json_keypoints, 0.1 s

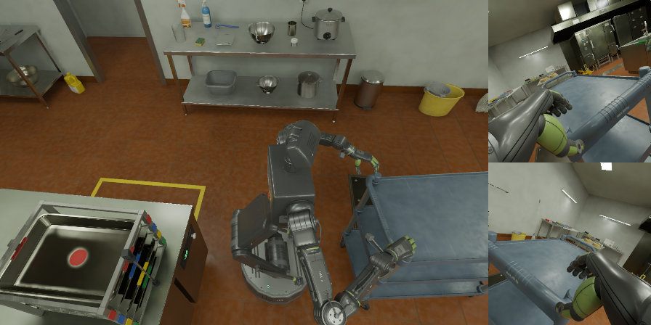R 485 -225 187, 34 42 -84, 85 24 47, 61, tips 15 9 124, 21 85 125, 4 85 125, -13 85 121, -27 87 109. L 481 183 176, 32 -42 -85, -85 26 -45, 61, tips 15 -9 125, 21 -85 125, 4 -84 125, -12 -85 122, -27 -87 109. Base. Camera -145 -704 1406, -2 63 -78, 100 -3 -5
{"right": {"points": [443.6, -274.9, 287.8, 450.2, -234.9, 167.8, 519.0, -215.2, 205.4], "thumb": [15.0, 9.1, 124.0], "index": [21.4, 84.8, 125.3], "middle": [3.9, 85.0, 125.3], "ring": [-12.6, 85.3, 121.3], "little": [-27.4, 87.2, 109.2]}, "left": {"points": [442.3, 233.5, 278.4, 446.3, 193.8, 158.2, 515.3, 172.8, 194.6], "thumb": [15.0, -8.8, 124.7], "index": [21.0, -84.7, 125.3], "middle": [3.9, -84.5, 125.1], "ring": [-12.4, -85.1, 121.8], "little": [-27.3, -87.4, 108.8]}, "base": [0.0, 0.0, 0.000]}

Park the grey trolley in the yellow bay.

{"right": {"points": [445.3, -272.3, 275.8, 449.0, -231.2, 156.2, 517.6, -210.4, 192.4], "thumb": [15.0, 9.5, 124.0], "index": [21.4, 84.7, 125.3], "middle": [3.9, 84.8, 125.2], "ring": [-12.7, 85.2, 121.3], "little": [-27.5, 87.3, 109.2]}, "left": {"points": [441.6, 234.9, 274.6, 444.9, 193.2, 155.2, 513.1, 171.9, 191.3], "thumb": [15.0, -8.9, 124.8], "index": [21.1, -84.4, 125.3], "middle": [3.8, -84.3, 125.0], "ring": [-12.5, -85.4, 121.8], "little": [-27.5, -88.0, 108.8]}, "base": [-0.1, 0.1, 0.000]}
